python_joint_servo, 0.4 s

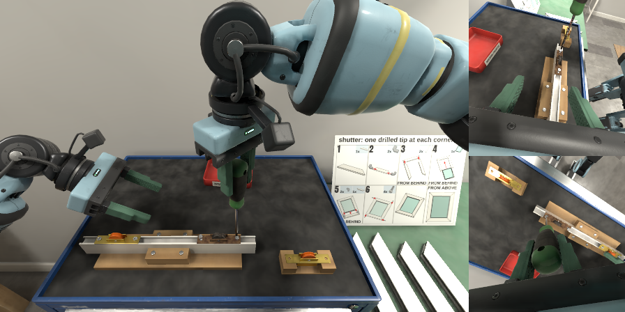R joints 118 14 -82 99 -72 99 -135, 373 -3 231, -1 0 -100, -68 73 0, 33. L joints 52 55 -31 115 -69 73 -46, 405 174 142, 1 -83 -56, -100 0 -2, 70. Torso joints 502. Base. Head 0 38. Camera 121 0 480, 79 0 -61, 0 -100 0
right.servo_j([2.060, 0.243, -1.433, 1.729, -1.249, 1.729, -2.357])
right.gripper.move(0.033)
left.servo_j([0.904, 0.958, -0.540, 2.002, -1.211, 1.277, -0.807])
left.gripper.move(0.070)
torso.move(0.502)
base.move(0.000, 0.000, 0.000)
head.move(0.001, 0.661)

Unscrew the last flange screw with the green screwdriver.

right.servo_j([2.142, 0.254, -1.528, 1.729, -1.181, 1.643, -1.446])
right.gripper.move(0.001)
left.servo_j([0.899, 0.957, -0.543, 1.998, -1.212, 1.276, -0.811])
torso.move(0.503)
